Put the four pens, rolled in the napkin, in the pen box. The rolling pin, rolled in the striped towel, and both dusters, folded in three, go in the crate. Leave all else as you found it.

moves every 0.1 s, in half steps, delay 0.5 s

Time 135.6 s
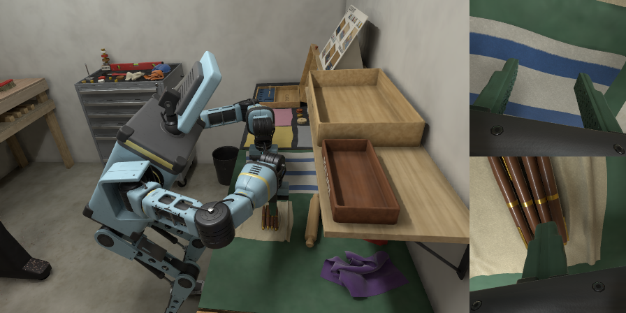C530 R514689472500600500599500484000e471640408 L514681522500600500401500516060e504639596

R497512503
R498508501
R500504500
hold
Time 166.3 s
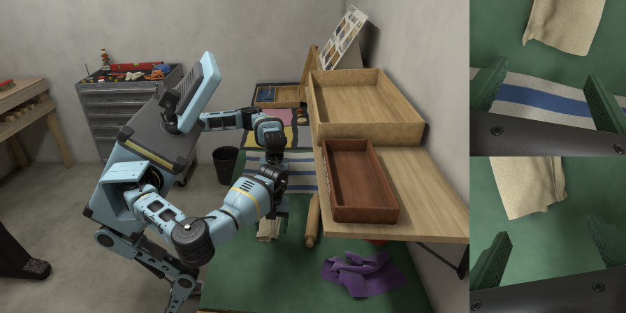C530 R510686446499600500599501484080e456639392 L520687506499600500401499516080e506642581

R498506507500500500497 L496506493500500500497
R496512517500500500494 L490512485500500500494
R493520522 L487520479
R494524524 L486524478
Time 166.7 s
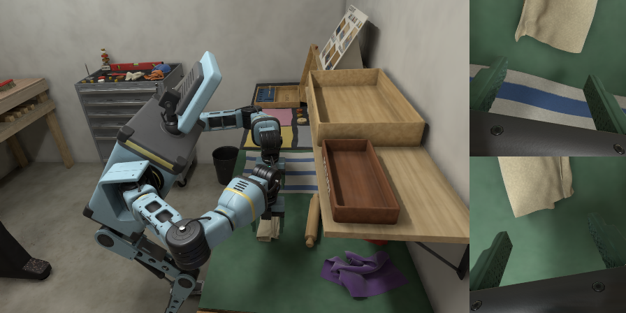C530 R509686446500600500599500484080e455638391 L519687507500600500401500516080e506642581

R494526521 L489526481
R496526517 L490526485
R496530511 L494528490
R498532507500500500497 L496532495500500500497e499510498
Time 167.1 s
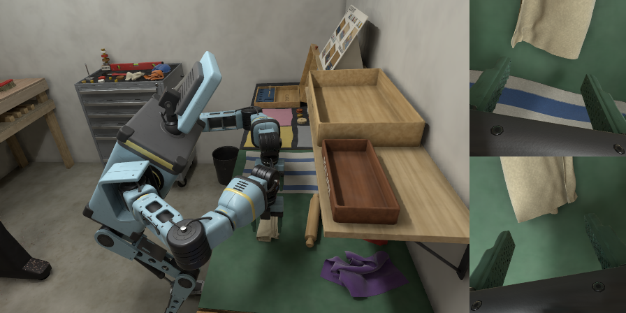C530 R508688449500600500599500484074e456639392 L517689504500600500401500516074e506643579

R498530504 L499530498
R500524503 L499524498
R498514501 L499514498
R500504500
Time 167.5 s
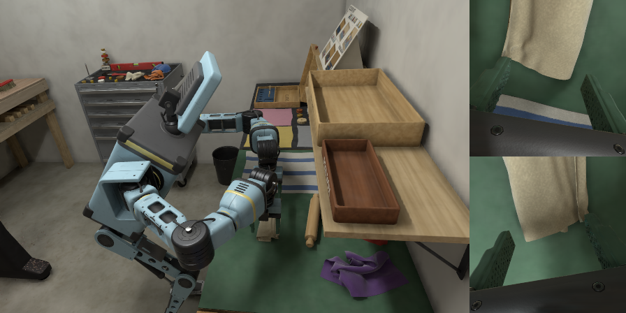C530 R507694453500600500599500484074e458642393 L515695500500600500401500516074e506646576

R500500500
hold
hold
hold
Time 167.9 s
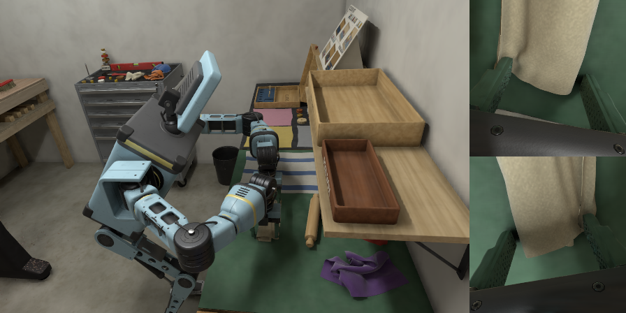C530 R507699453500600500599500484071e458644393 L515700500500600500401500516071e505648576

R500500500500500500491 L500500500500500500491
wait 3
R500500500500500500490 L500502500500500500490
R501500502
hold
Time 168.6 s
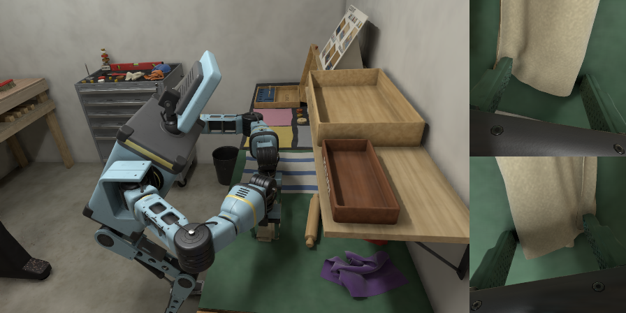C530 R507699453501600500599499484062e458644393 L515700500500600500401500516064e505648576

L499500498
hold
hold
hold
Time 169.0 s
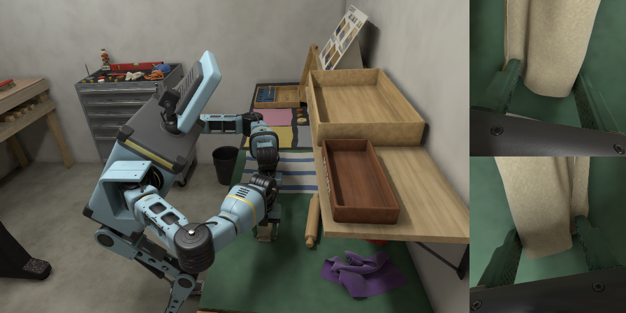C530 R507699453501600500599499484052e458644393 L515700500500600500401500516052e505648576

hold
hold
hold
hold
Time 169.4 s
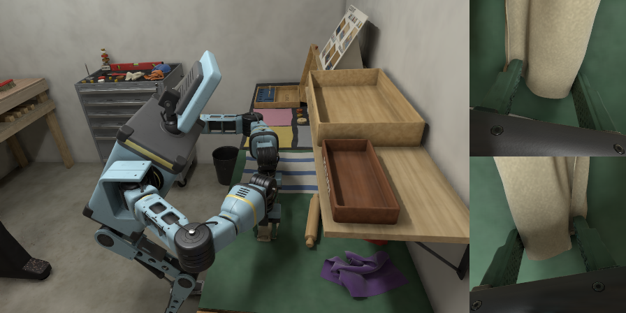C530 R507699454501600500599499484052e458644393 L515700500500600500401500516052e505648576

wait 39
R498502501500500500490 L500500500500500500490
hold
hold
R500500500 L502502499
hold
hold
hold
hold
hold
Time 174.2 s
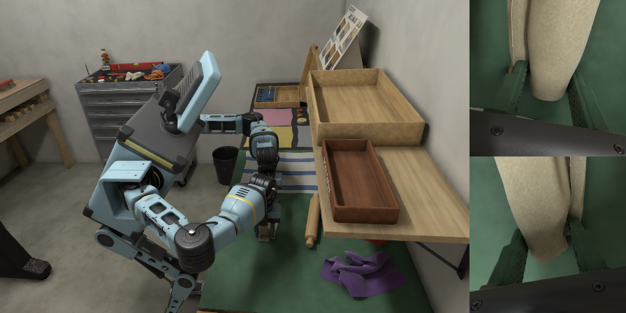C530 R507699454501600500599499484042e458644393 L515700500500600500401500516042e505648576

L500500500
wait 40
R500500500500500500490 L500500500500500500490
hold
hold
hold
hold
L500502500
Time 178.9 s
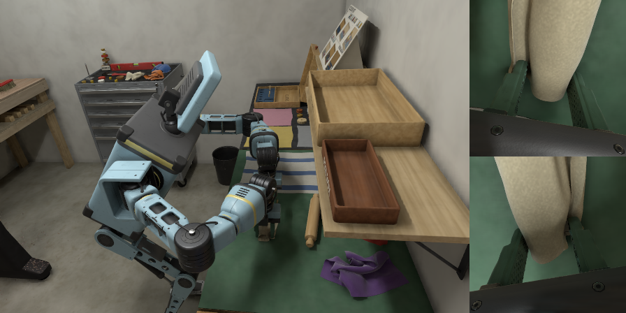C530 R507699454501600500599499484035e458644393 L515700500500600500401500516033e505648576

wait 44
R501500502501500502490 L499500498500500500490
hold
hold
L500502500500500500497
hold
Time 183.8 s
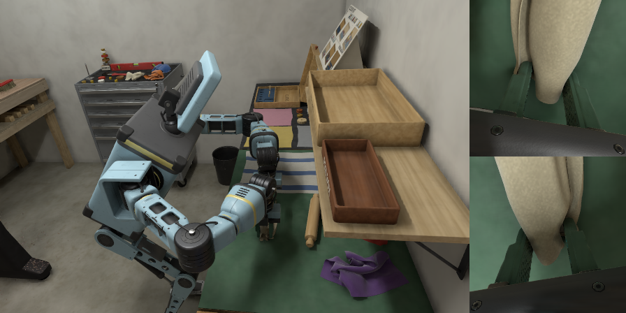C530 R507699454501600500599499484032e458644393 L515700500500600500401500516032e505648576

hold
hold
hold
hold
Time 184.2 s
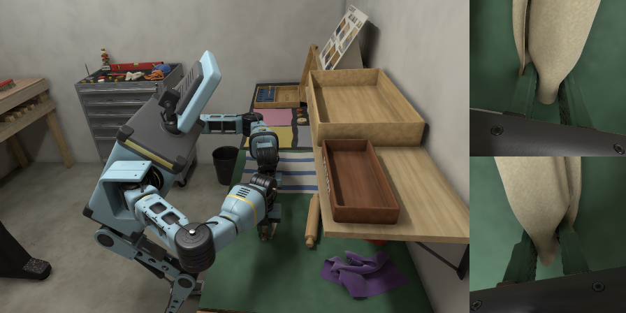C530 R507699454500600500599500484023e458644394 L515700500500600500401500515020e505648575

L500500500498500501503
hold
hold
L500500500500500500497
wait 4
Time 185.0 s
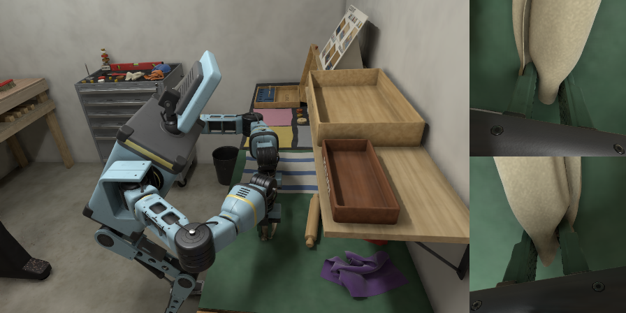C530 R507699454500600500599500484023e458644394 L515700500500600499401500515023e505648576

hold
hold
L500502500500500500503
hold
hold
L500500500500500500497
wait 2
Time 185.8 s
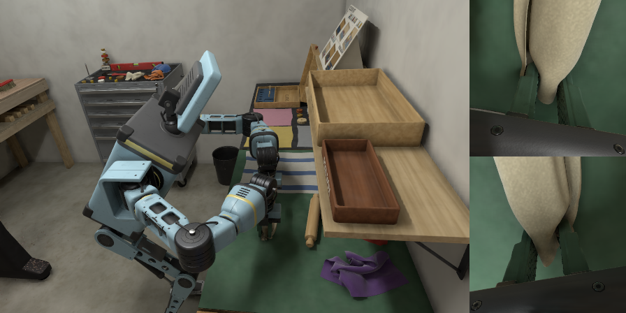C530 R507699454500600500599500484023e458644394 L515700500500600499401500515020e505648576

hold
hold
hold
L500502500501500502503
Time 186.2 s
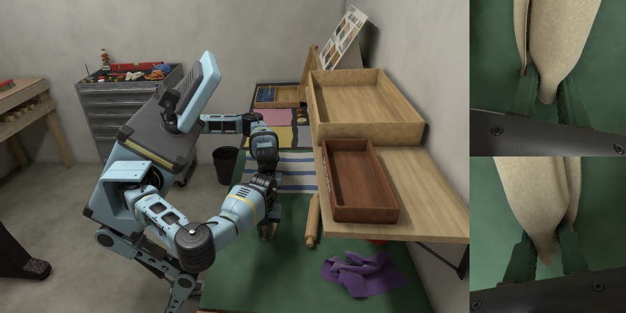C530 R507699454500600500599500484023e458644394 L515700500500600499401500515020e505648576

hold
L500500500500500500497
hold
hold
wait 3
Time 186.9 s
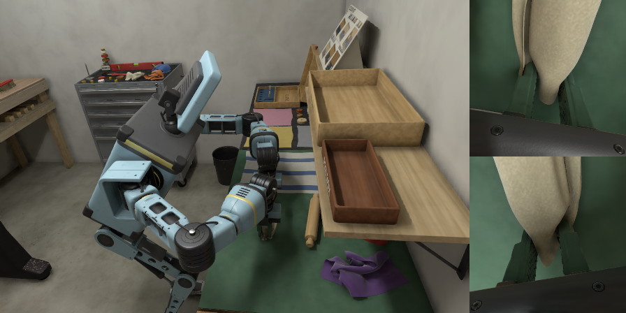C530 R507699454500600500599500484023e458644394 L515700500500600500401500515020e505648576

L500502500500500500503
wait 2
L500500500500500500497
hold
L500502500500500500490
hold
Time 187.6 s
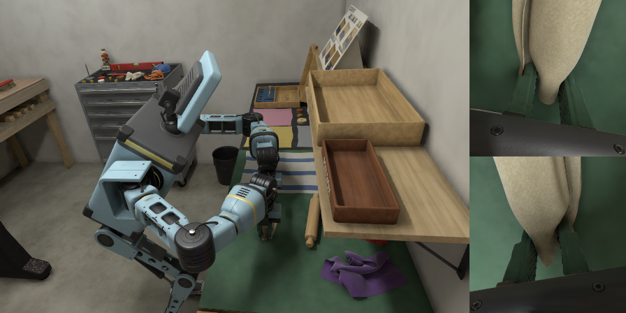C530 R507699454500600500599500484023e458644394 L515700500500600500401500515023e505648576

L500500500500500500509
hold
hold
hold
hold
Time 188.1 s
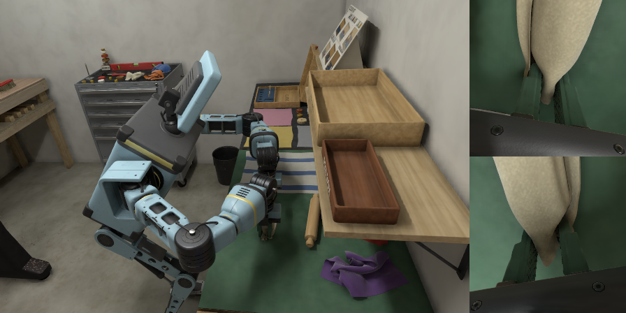C530 R507699454500600500599500484023e458644394 L515700500500600500401500515012e505648576

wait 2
R500502500500500500490 L500502500500500500490
R500502500500500500490 L500502500500500500490
R500500500498500501490 L500500500500500500493
R499500498498500501494 L500500500501500502494
R500502500500500500495
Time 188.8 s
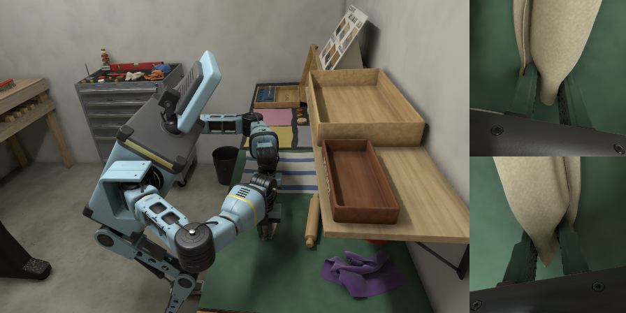C530 R507699454500600500599500484023e458644394 L515700500500600500401500515021e505648576

hold
hold
hold
hold
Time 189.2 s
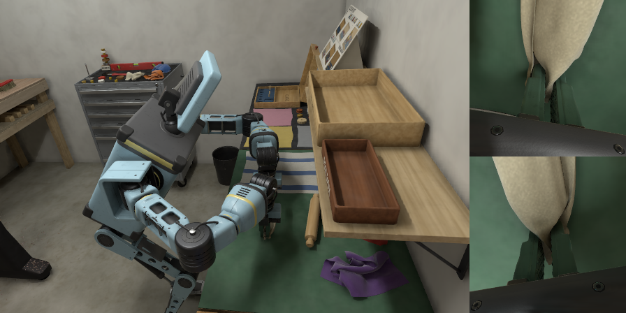C530 R507699454500600500599500484006e459644394 L515700500500600500401500515007e505648575

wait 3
R500494500 L500494500
R500486500 L500488500
R500480500 L500480500
R500476500 L499476498
